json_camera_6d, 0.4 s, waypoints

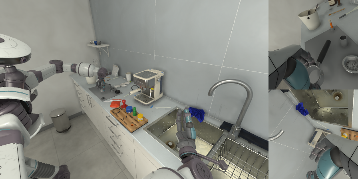R 239 111 578, 6 -95 31, 7 31 95, 36, tips 21 30 153, 34 86 155, 9 86 155. L -377 -3 1421, 10 91 41, 75 20 -62, 53, tips 21 -22 153, 34 -95 155, 9 -96 153. Base. Camera 696, -5 -89 -45
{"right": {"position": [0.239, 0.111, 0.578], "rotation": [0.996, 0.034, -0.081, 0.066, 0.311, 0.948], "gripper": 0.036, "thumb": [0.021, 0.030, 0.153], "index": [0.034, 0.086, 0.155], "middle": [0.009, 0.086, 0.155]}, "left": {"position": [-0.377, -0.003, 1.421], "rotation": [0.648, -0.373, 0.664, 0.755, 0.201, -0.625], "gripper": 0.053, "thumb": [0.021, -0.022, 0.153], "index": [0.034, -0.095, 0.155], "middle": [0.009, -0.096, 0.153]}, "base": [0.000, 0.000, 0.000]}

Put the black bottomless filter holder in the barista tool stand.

{"right": {"position": [0.239, 0.111, 0.578], "rotation": [0.996, 0.034, -0.081, 0.066, 0.311, 0.948], "gripper": 0.036, "thumb": [0.021, 0.030, 0.153], "index": [0.034, 0.086, 0.155], "middle": [0.009, 0.086, 0.155]}, "left": {"position": [-0.350, 0.008, 1.337], "rotation": [0.925, -0.213, 0.315, 0.372, 0.342, -0.863], "gripper": 0.038, "thumb": [0.025, -0.056, 0.144], "index": [0.032, -0.073, 0.150], "middle": [0.009, -0.084, 0.150]}, "base": [0.000, 0.000, 0.000]}
